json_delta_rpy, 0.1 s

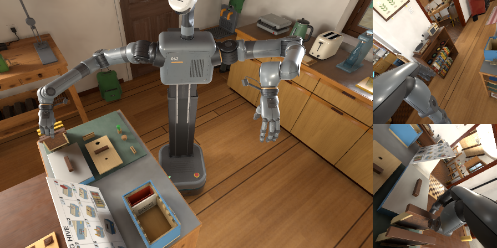R 286 -743 159, 17 -22 -96, 97 22 12, 2, tips 16 32 123, 25 59 125, 6 44 69, -13 40 61. L 557 251 444, 0 0 -100, -100 0 0, 96, tips 17 13 122, 29 -106 123, 6 -107 125, -18 -107 121. Base. Camera 1123 -123 1088, -68 9 -73, 9 100 3

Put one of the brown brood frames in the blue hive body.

{"right": {"position": {"x": 8.9, "y": 10.5, "z": 11.8}, "grip": 0.00, "middle": {"middle_x": 0.0, "middle_y": 0.0, "middle_z": -1.0}, "ring": {"ring_x": 0.0, "ring_y": 0.0, "ring_z": -1.0}}}
